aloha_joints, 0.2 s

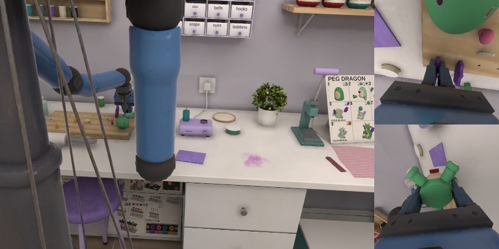R joints -25 -3 105 -1 -44 -83, 556 -1 119, 77 34 -54, -53 -13 -84, 72. L joints -8 38 47 -9 -61 23, 730 155 45, 41 9 -91, -20 98 0, 12. Torso joints 676. Base. Camera -530 -437 626, 88 21 -42, 25 -97 4
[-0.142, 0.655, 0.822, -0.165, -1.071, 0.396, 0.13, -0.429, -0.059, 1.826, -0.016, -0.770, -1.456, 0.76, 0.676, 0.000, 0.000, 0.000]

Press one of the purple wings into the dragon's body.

[-0.142, 0.652, 0.828, -0.165, -1.073, 0.395, 0.00, -0.429, -0.062, 1.830, -0.018, -0.767, -1.455, 0.65, 0.676, 0.000, 0.000, -0.001]
